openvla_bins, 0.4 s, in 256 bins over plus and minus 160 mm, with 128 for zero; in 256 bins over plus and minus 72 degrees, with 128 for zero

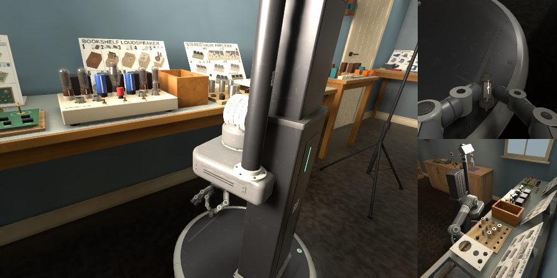R 24 364 1133, -34 84 -42, -92 -20 35, 13, tips 0 -20 176, 30 110 168, 0 17 178, -30 110 168. Base. Camera 1086, 4 -91 -41

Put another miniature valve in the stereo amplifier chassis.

128 134 130 128 128 128 23 128 126 128 128 138 121 128 130 129 128 137 120 128 128 128
